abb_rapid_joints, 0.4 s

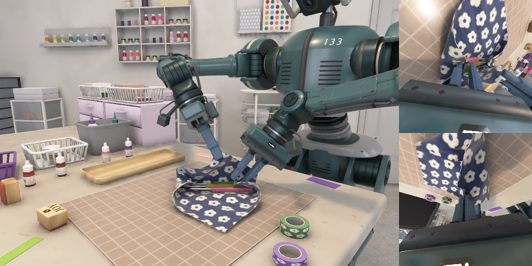R joints 87 35 -93 93 -68 66 -79, 458 -41 97, -14 50 -85, -77 -60 -22, 2. L joints 86 31 -108 122 -137 54 153, 415 -7 37, 42 -43 -80, 56 -57 60, 16. Torso joints 270. Base. Camera 889 360 271, -67 -71 -21, -73 68 -1
T_ROB_R: MoveAbsJ [87.3,34.9,-92.7,93.4,-67.5,65.6,-79.1], vmax, fine, tool0;
T_ROB_R: g_MoveTo 2.1;
T_ROB_L: MoveAbsJ [86.2,30.6,-107.9,121.7,-137.2,53.7,153.2], vmax, fine, tool0;
T_ROB_L: g_MoveTo 15.8;
Set_torso [270.3];
Set_base [0.0,0.0,0.0];

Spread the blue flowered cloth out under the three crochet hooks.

T_ROB_R: MoveAbsJ [87.3,34.9,-92.7,93.4,-67.5,65.5,-79.1], vmax, fine, tool0;
T_ROB_R: g_MoveTo 0.9;
T_ROB_L: MoveAbsJ [86.6,29.5,-107.4,120.5,-135.7,53.7,152.6], vmax, fine, tool0;
T_ROB_L: g_MoveTo 26.3;
Set_base [-0.2,-0.2,0.0];
